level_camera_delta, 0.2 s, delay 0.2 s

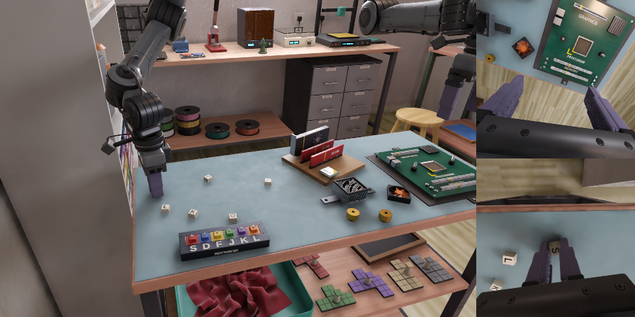R -204 457 641, 0 100 0, -43 0 90, 17. L 499 255 666, 0 100 0, 90 0 43, 94. Base. Camera 472, 0 50 87, 100 0 0

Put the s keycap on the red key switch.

R512476481500502500484 B500500500
